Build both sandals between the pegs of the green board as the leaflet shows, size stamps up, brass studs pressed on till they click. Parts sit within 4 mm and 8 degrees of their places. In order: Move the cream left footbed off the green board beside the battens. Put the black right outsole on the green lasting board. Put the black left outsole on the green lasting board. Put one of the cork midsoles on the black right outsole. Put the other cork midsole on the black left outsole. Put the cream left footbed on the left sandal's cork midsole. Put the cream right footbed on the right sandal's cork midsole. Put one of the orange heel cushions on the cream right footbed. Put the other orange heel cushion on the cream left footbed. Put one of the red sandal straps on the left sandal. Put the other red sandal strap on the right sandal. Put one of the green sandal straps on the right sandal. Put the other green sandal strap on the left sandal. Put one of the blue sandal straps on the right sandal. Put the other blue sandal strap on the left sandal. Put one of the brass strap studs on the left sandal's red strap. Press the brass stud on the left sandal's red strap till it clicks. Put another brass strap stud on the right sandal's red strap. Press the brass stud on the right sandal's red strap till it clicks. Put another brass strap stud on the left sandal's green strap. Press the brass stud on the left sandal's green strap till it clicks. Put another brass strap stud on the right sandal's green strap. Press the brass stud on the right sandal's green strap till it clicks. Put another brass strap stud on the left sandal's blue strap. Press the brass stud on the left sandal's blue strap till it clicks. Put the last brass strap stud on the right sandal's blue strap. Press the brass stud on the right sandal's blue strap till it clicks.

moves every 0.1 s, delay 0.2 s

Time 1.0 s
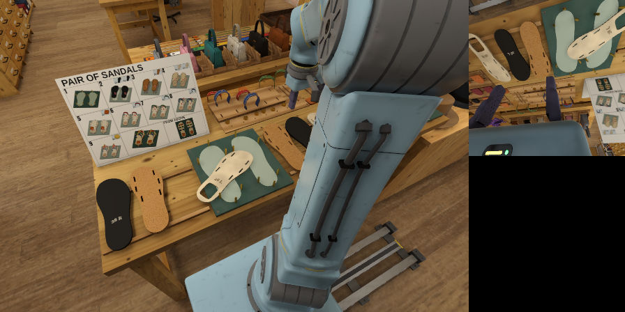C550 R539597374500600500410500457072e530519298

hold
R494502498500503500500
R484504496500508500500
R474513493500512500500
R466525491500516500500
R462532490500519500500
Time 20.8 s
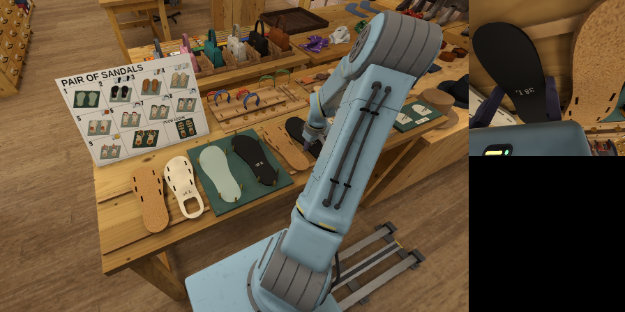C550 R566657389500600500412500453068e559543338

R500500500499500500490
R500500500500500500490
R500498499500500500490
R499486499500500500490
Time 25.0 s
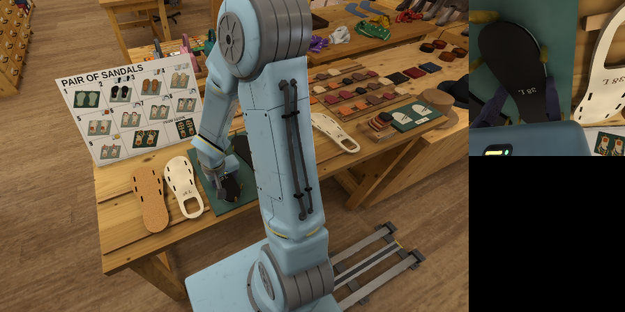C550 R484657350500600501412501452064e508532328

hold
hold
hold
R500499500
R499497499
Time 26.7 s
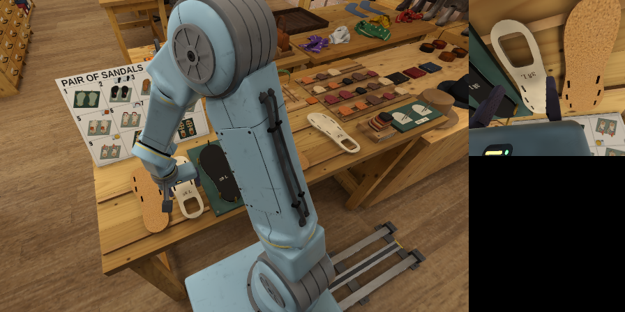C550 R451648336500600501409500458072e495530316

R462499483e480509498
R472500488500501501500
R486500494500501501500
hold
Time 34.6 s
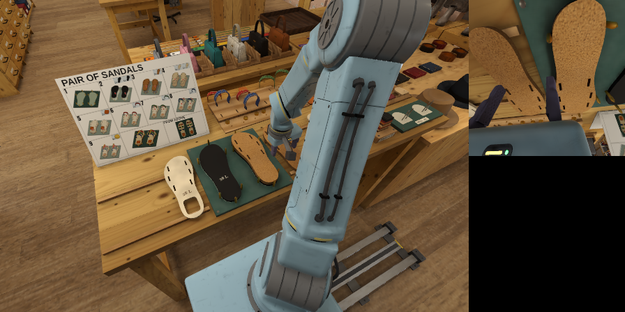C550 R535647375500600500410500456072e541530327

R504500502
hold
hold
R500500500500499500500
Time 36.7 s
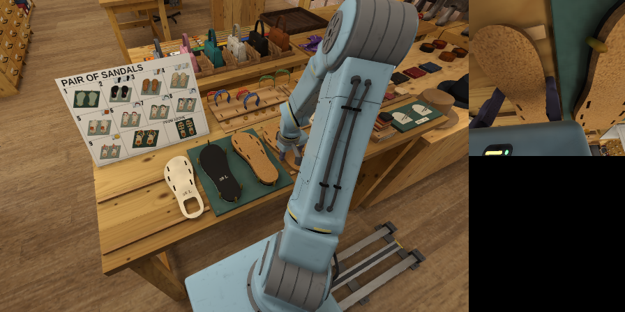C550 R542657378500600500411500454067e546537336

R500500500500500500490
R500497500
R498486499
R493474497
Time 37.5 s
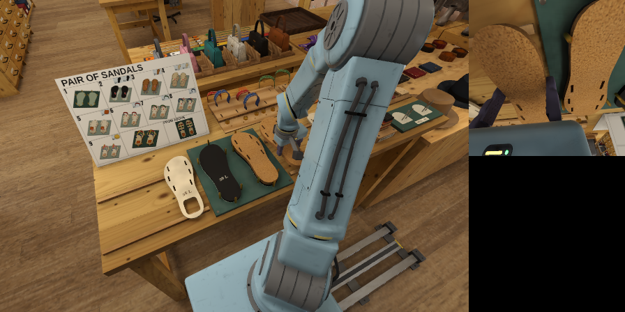C550 R536647375500600500411500454067e543531328

R451502477e478495494
R450503476e478497496
R450503477e476498496
R450503477
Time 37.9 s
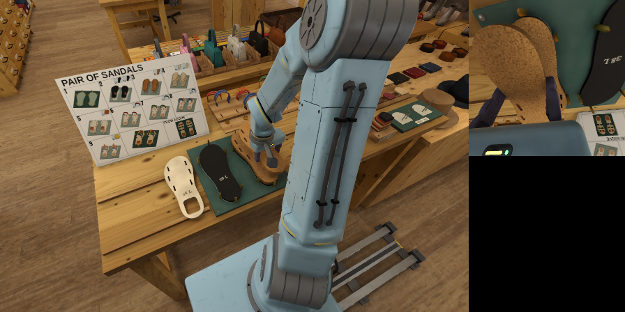C550 R516645365500600500411500454067e532527322

R451503476
R452503477
R460502481
R470502486
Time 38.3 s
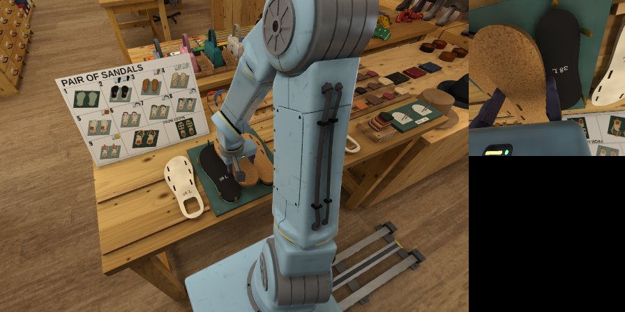C550 R494646355500600500411500454067e521526320

R485501493
R495500498
hold
hold
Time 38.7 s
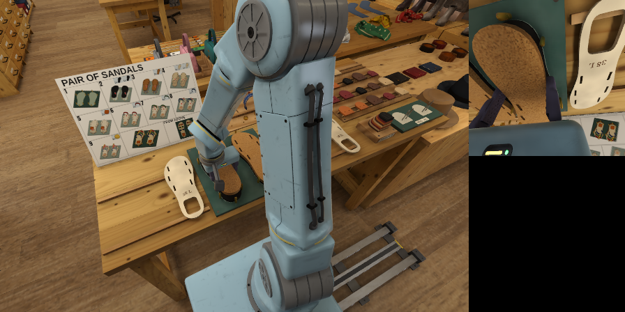C550 R483647350500600500411500454067e514527319

hold
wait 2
R501504500501499500500
R502508500501498499500
R501511500501498499500
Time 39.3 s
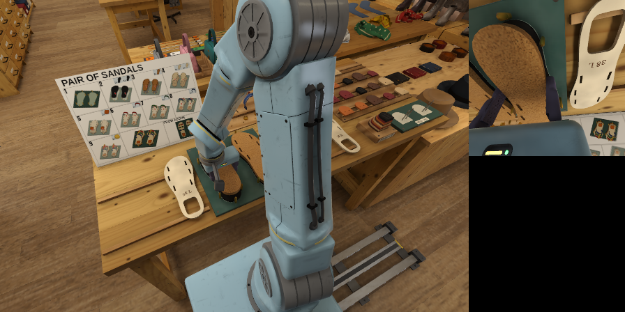C550 R483647350500600500411500454067e514527319

R501511500
R500511500
R501511500
R501510500
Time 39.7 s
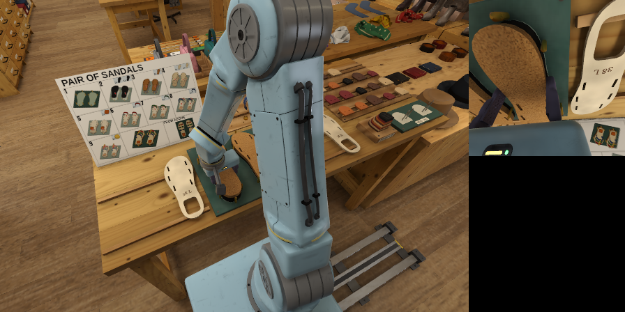C550 R484652350500600501412501452067e511528322

R501507500
hold
R501501500
hold
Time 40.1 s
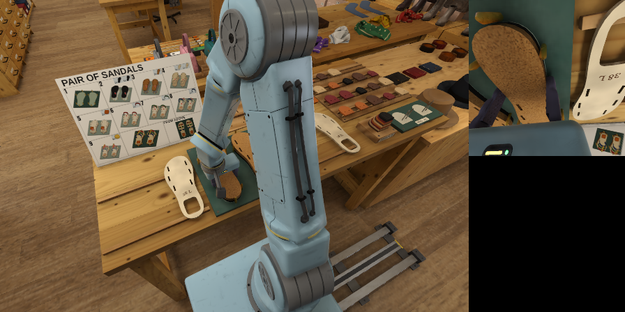C550 R484655350500600501412501452067e508530325

hold
R501501500500500500510
hold
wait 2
R500500500
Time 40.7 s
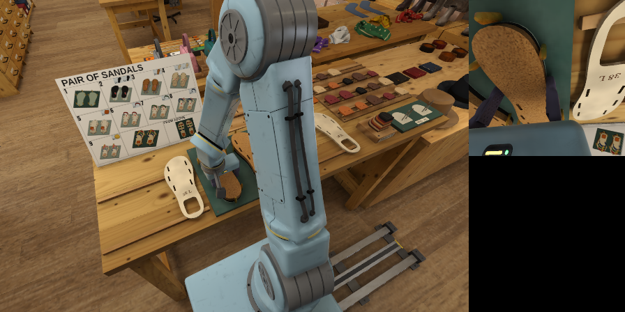C550 R484655350500600501412501452072e508530325

R499498500
R499491499
R499480499
R496476498
R488481494
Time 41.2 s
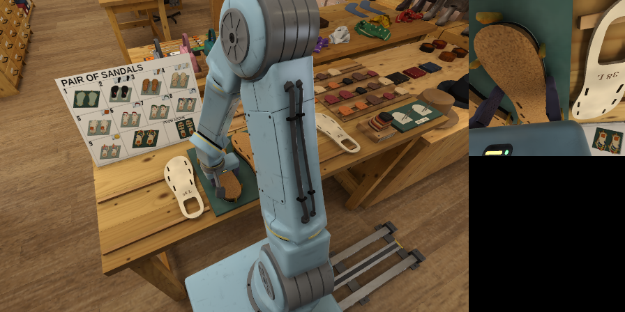C550 R484654350500600501412501452072e509530324

R476490489499500500500
R464498484499501500500
R457503480
R455504479499501500500
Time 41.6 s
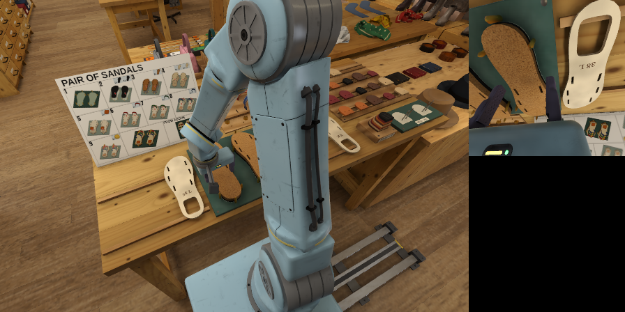C550 R478646347500600501412501452072e510526317

R461503482499501501500
R470502486e485505502
R481501490
R492501496
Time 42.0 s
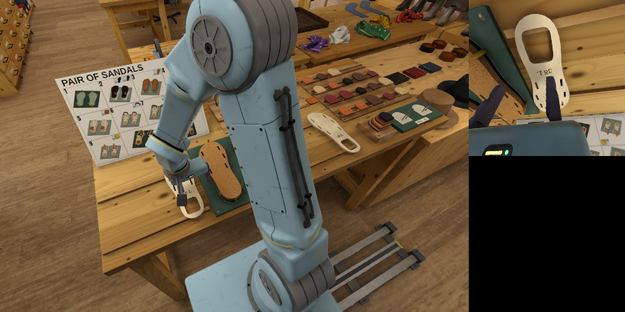C550 R460647339500600500412500453072e500529317

hold
hold
hold
hold
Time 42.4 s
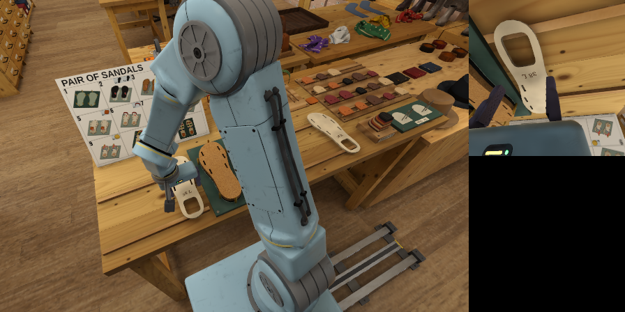C550 R454647336500600500411500454072e497530317

R501508500
R501516500
R500519500
R500518500
R500514500
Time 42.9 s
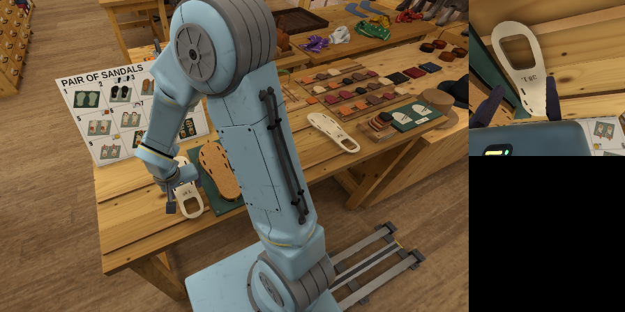C550 R455651336500600500412500453072e495531319

R501509500
R501504500
hold
hold
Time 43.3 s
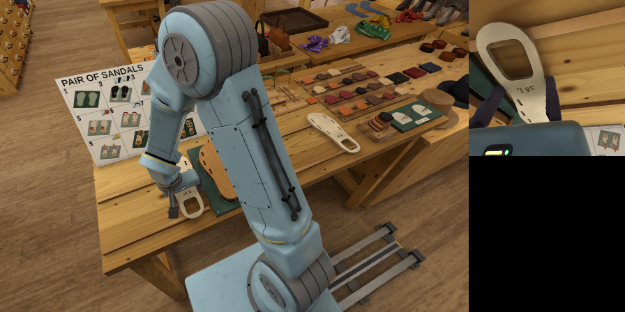C550 R455657337500600500411500453072e490534322

R500500500500500500460
R500500500500500500460
R500500500500500500460
R500500500500500500490
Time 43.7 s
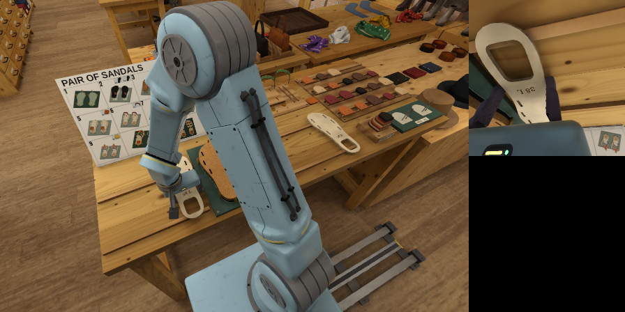C550 R455657337500600500412500453070e490534322

R500500500500500500490
R500500500500500500490
R500498500
R501489500
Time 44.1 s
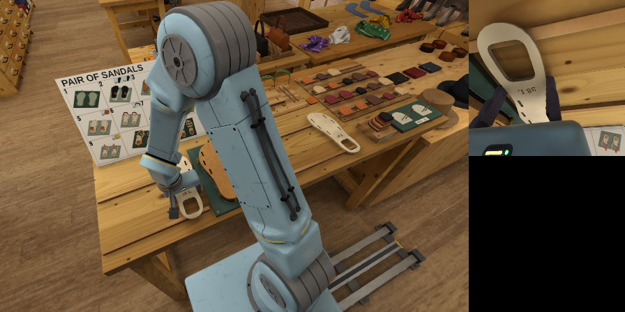C550 R455657337500600500411500453066e490534322

R504478502
R512473506
R521474511
R532484515
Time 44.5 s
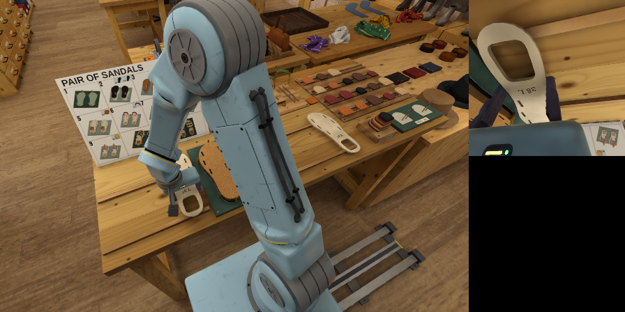C550 R456652337500600500411500454066e494532320

R539495518
R541502520
R539504519
R531503516
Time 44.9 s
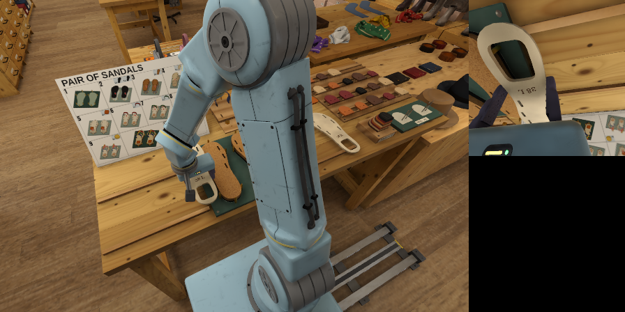C550 R468645343499600500412499453066e506527317

R523502512
R512501506
hold
R500500500
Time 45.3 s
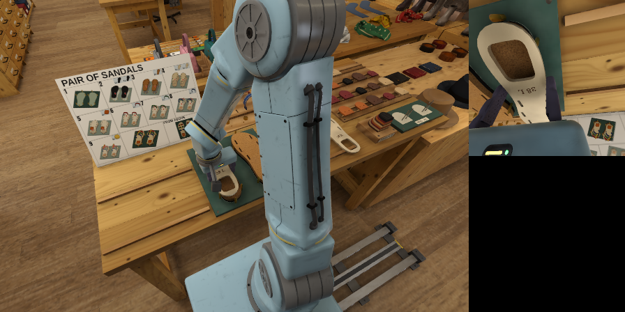C550 R483647350499600499411499453066e513527319

hold
hold
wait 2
R500503500
R500507500501499499500
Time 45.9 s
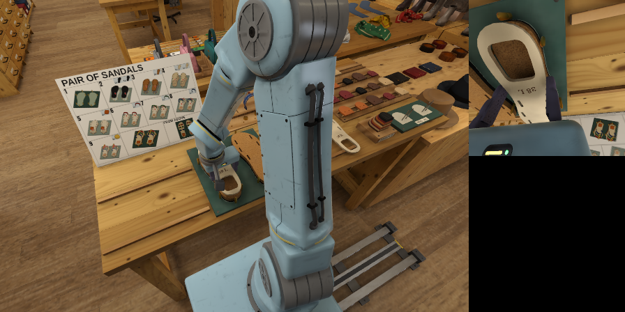C550 R484647350500600500411500453066e514527320

R500509500
R500509500
R500508500
R500507500
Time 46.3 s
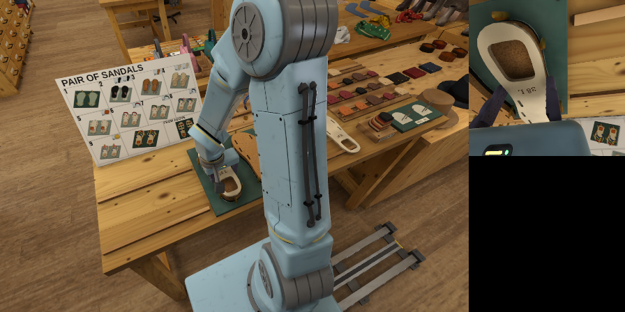C550 R484650350501600500412501453066e512528321

hold
hold
hold
hold
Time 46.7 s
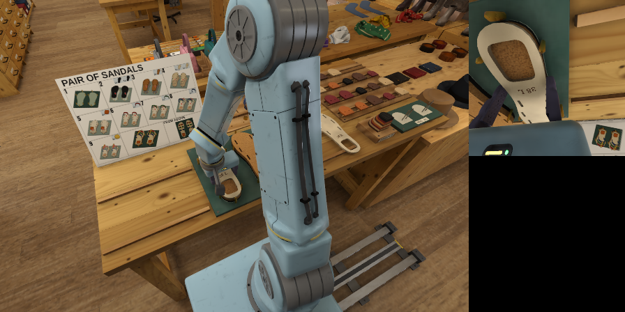C550 R484652350501600500412501453066e510529324

R500500500500500500510
hold
hold
hold
hold
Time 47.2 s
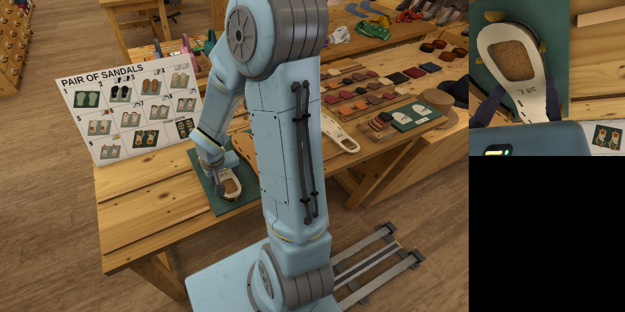C550 R484652350500600500412501453072e510529324

R499498499
R498492499
R499485499
R500483500
R500486500
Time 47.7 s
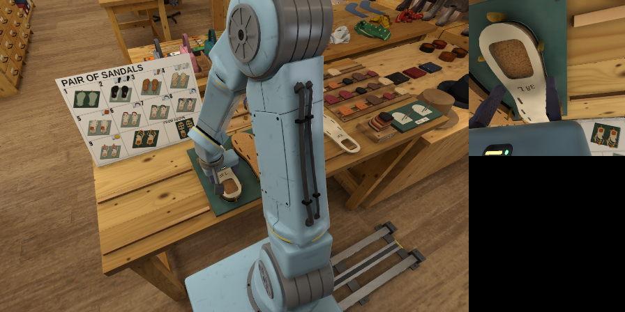C550 R483650350501600500412501453072e511528322

R500492500
hold
hold
hold
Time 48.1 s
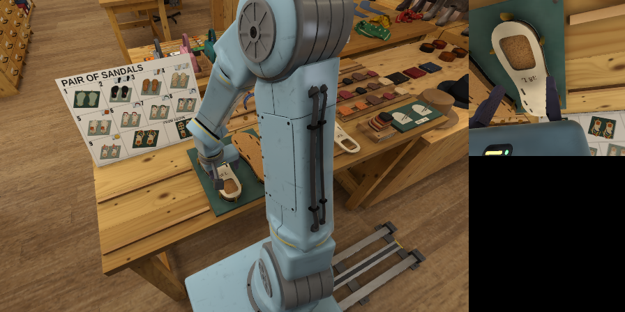C550 R483645350501600500412501453072e514526317

B500498500
B500493500
B500484500
B500476500
B500468500
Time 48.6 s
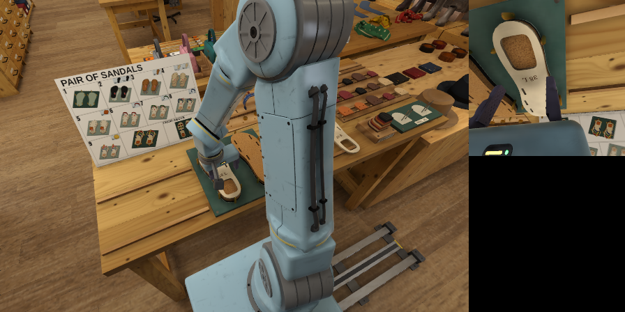C550 R483645350501600500412501453072e514526317

B500461500
B500454500
B500449500
B500444500
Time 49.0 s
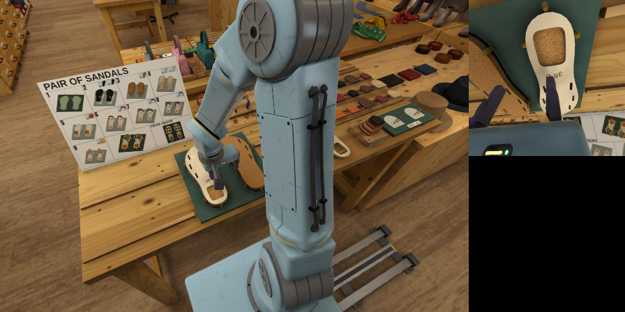C550 R483645350501600501412501453072e514526317

B500439500
B500437500
B500435501
B500433501
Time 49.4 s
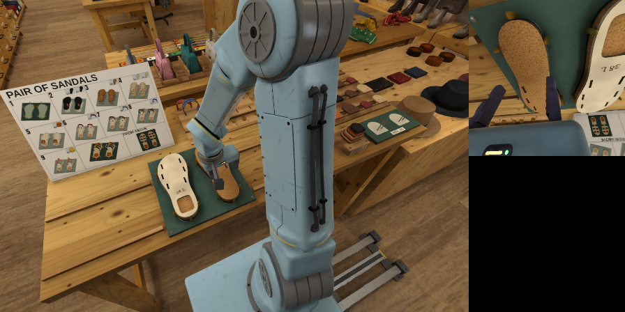C550 R483645350501600500412501453072e514526317

B500433500
B500434500
B500435500
B500438500
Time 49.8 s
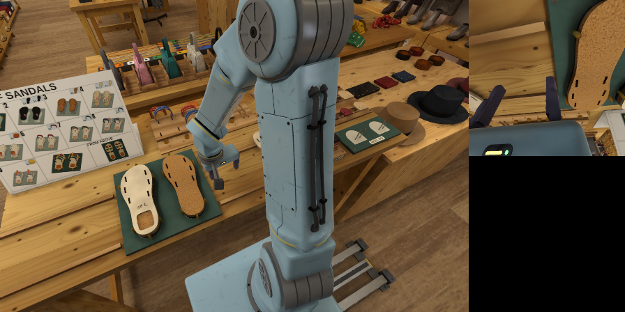C550 R483645350501600500412501453072e514526317

B500442500
B500446500
B500452500
B500458500
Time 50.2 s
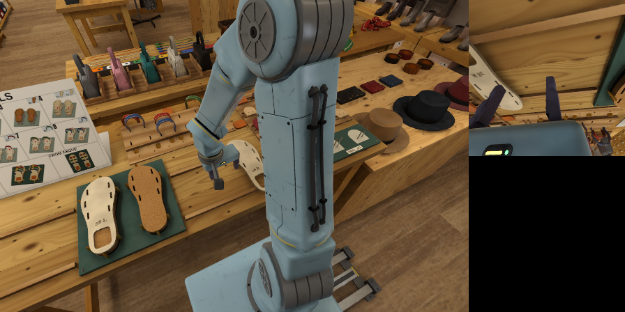C550 R483645350500600500412501453072e514526317

B500465500
B500473500
B500481500
B500489500
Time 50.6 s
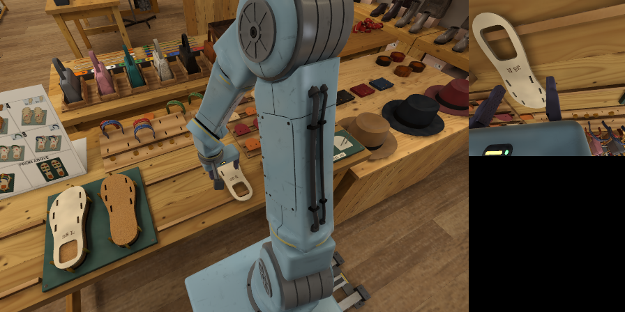C550 R483645350500600500412501453072e514526317

hold
hold
R503505496500503500500 B500500500
R507509493500505500500
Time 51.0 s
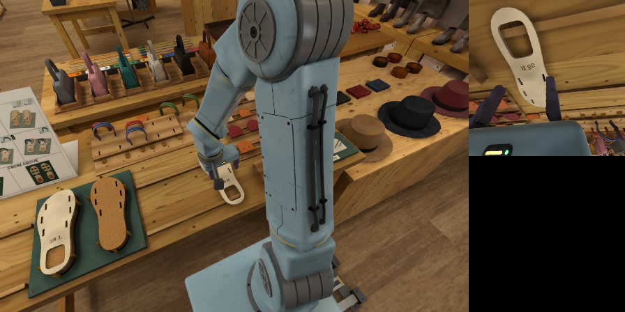C550 R483645350500600500412501453072e514526317

R506507494500504500500
hold
hold
hold
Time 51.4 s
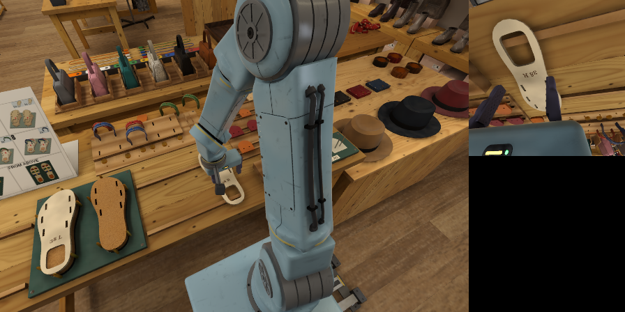C550 R485647348500600501410501457072e513526318

hold
R500508500
R501517500
R500520500
R500517500
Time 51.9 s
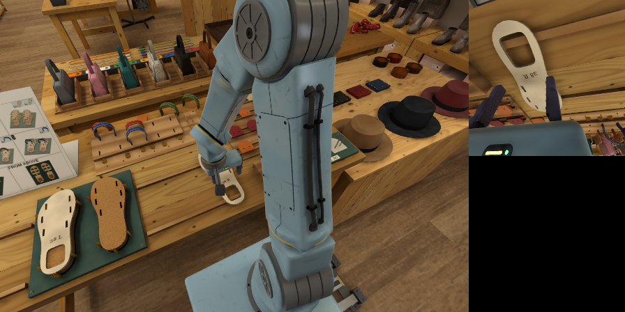C550 R485649348500600501410501457072e512527319

R500513500
R500509500
R500504500
hold
